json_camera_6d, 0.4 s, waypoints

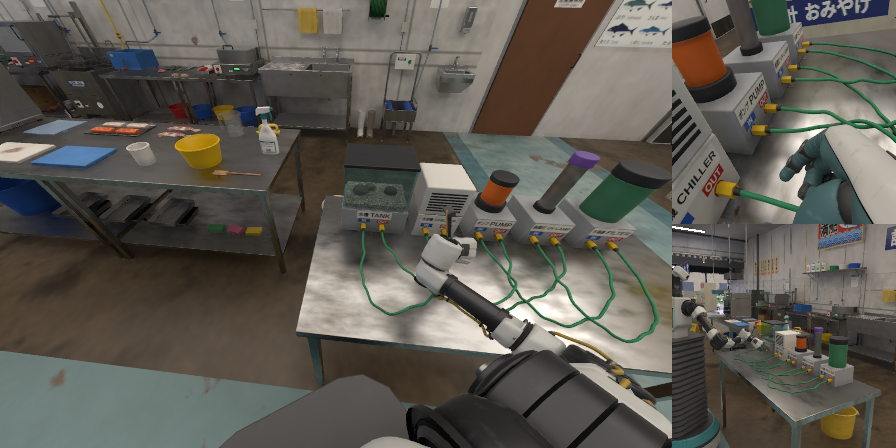R 377 58 735, 7 -2 100, 99 10 -7, 26, tips 15 18 124, 15 75 125, 7 43 74, -10 40 66, -21 39 60. Base. Head -24 42. Camera 659, 1 -72 -69
{"arm": {"position": [0.377, 0.058, 0.735], "rotation": [0.095, -0.995, -0.024, 0.993, 0.096, -0.065], "gripper": 0.026, "thumb": [0.015, 0.018, 0.124], "index": [0.015, 0.075, 0.125], "middle": [0.007, 0.043, 0.074], "ring": [-0.010, 0.040, 0.066], "little": [-0.021, 0.039, 0.060]}, "base": [0.000, 0.000, 0.000], "head": [-0.420, 0.733]}

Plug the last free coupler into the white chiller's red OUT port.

{"arm": {"position": [0.352, 0.103, 0.687], "rotation": [0.097, -0.995, -0.021, 0.993, 0.098, -0.064], "gripper": 0.026, "thumb": [0.015, 0.019, 0.124], "index": [0.015, 0.075, 0.125], "middle": [0.007, 0.043, 0.074], "ring": [-0.010, 0.040, 0.066], "little": [-0.021, 0.039, 0.059]}, "base": [0.000, 0.000, 0.000], "head": [-0.418, 0.733]}
